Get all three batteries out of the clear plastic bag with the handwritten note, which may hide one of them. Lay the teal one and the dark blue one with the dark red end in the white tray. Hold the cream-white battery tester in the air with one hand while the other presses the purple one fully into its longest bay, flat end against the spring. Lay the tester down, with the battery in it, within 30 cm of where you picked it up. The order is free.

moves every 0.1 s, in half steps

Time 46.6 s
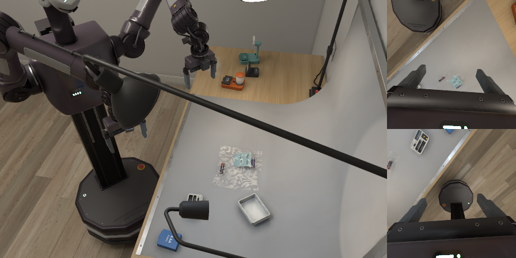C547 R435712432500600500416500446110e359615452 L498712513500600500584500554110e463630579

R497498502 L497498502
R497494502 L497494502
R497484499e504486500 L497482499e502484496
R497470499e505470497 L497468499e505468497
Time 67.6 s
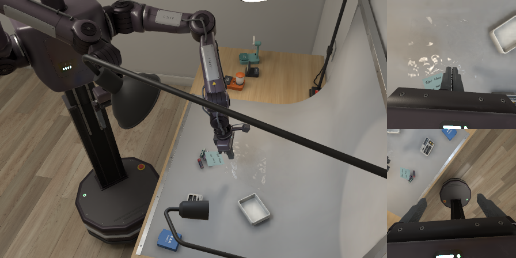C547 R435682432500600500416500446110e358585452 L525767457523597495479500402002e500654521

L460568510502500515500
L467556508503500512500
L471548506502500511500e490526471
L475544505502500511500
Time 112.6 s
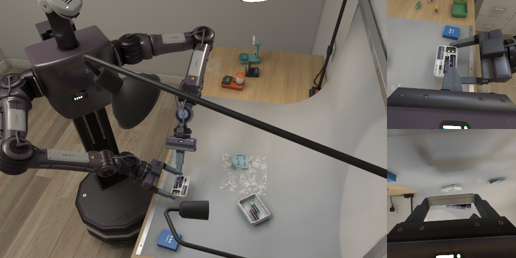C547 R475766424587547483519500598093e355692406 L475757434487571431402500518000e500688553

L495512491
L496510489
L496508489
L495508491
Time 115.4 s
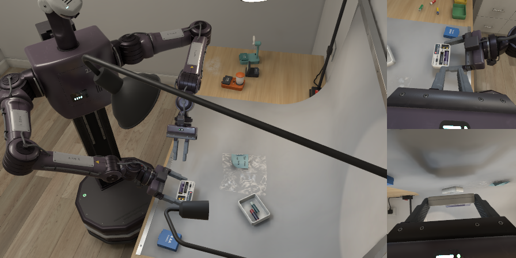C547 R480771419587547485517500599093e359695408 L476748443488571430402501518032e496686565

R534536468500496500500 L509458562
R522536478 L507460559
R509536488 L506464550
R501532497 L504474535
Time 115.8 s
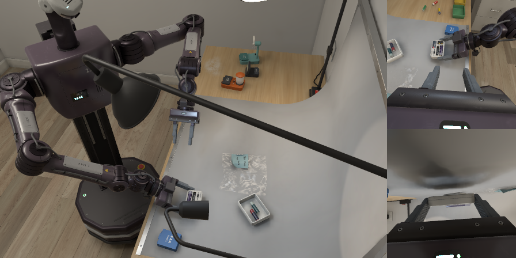C547 R486780414587547487515500599093e364702411 L479739456488571430402501518050e489686579

R497522499 L501486521
R498516501 L499492510
R497514499500500500517
hold
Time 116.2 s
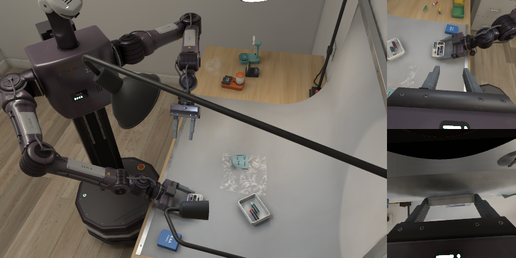C547 R486784414587547487515500599093e365705413 L479737459487571430402500518050e487686582

hold
hold
R498500501
hold
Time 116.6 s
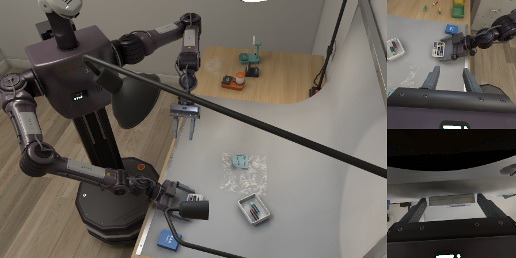C547 R486784414587547487515500599110e365705413 L479737458487571430402500518050e487686582

hold
hold
R494486501
R489472502
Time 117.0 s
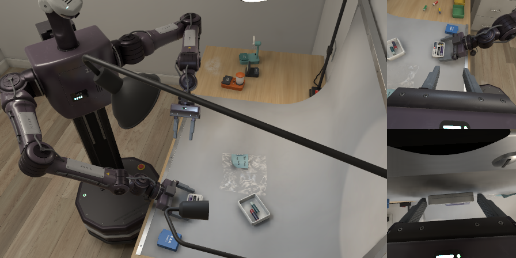C547 R486783414587547487515500599110e365705412 L479738458487571430402500518050e487686582

R482452501
R474438506e473454479
R462426506e464444475 Le501504495
R451422508e450442474
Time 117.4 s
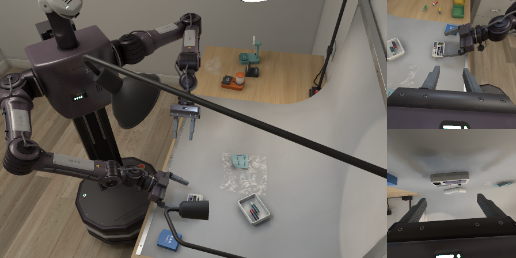C547 R479769415587547487515500599110e358695407 L479738458487571430402500519050e487687582

R447422509e447446478
R449428507
R460448508
R477466504
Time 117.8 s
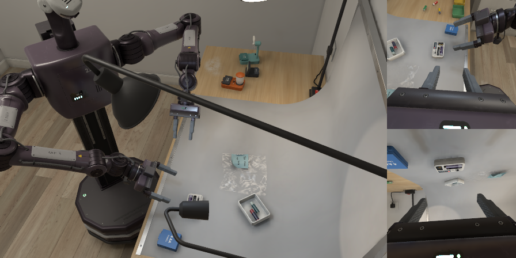C547 R470756417587547487515500599110e347684403 L479737458487571430402500519050e487687582

R489484502
hold
hold
hold
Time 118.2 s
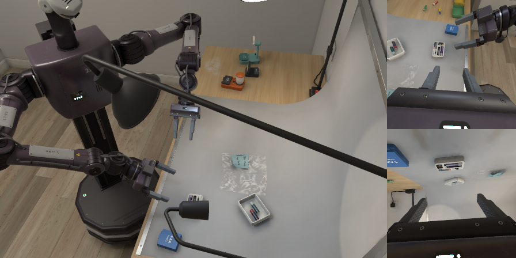C547 R469754417587547487515500599110e345683403 L479738458487571430402500518050e487687582

hold
hold
hold
hold
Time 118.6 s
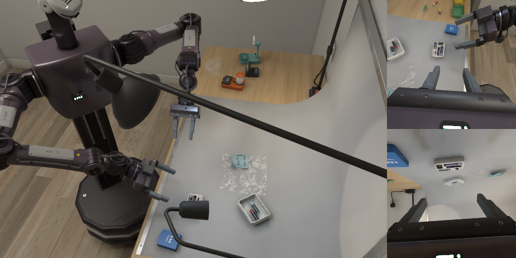C547 R469755417587547487515500599110e345683403 L479738458487571430402500518050e487687582

hold
hold
hold
hold
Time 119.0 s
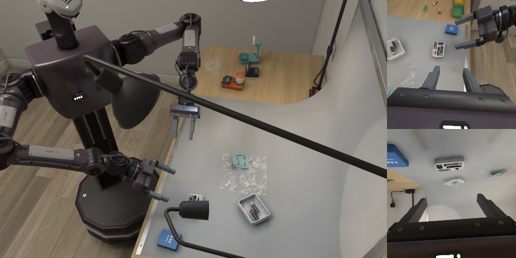C547 R469755417587547487515500599110e345683403 L479738458487571430402500518050e487687582

done
